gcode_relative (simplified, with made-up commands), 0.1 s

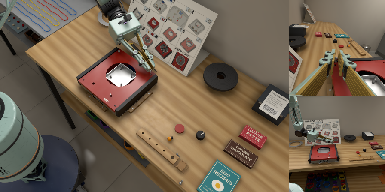R 164 -684 103, -86 -43 -27, -45 90 0, 9. Base. Camera -534 -585 947, 54 -6 -84, -12 -99 0

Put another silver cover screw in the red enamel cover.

G91 G1 X0.2 Y-0.1 Z-0.7 A0.0 B0.0 C0.0 S0.0
